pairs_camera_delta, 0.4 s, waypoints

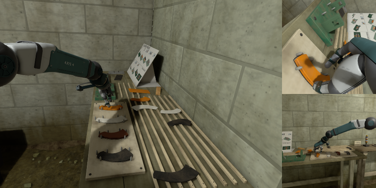R -157 40 864, 25 87 43, -1 -44 90, 23, tips 19 19 124, 18 70 126, 6 44 65. Base. Camera 425, 5 -92 -38

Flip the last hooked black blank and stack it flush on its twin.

position x=+0 y=-5 z=-2 grip=-1 thumb thumb_x=-3 thumb_y=+2 thumb_z=+0 index index_x=-2 index_y=+1 index_z=+0 middle middle_x=+0 middle_y=+0 middle_z=+9 | base forward=+0 left=+0 turn_left=+0.0
